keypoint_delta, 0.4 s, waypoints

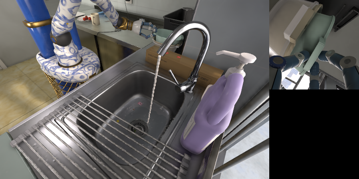R 138 306 866, 98 17 -13, 16 -99 -3, 15, tips 0 -18 147, 14 8 147, -11 7 147. Base. Camera 1234, 1 70 71, 100 -2 0

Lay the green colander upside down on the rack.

R495471500509459499499480500t500506498i494498497m508494496 B500500500
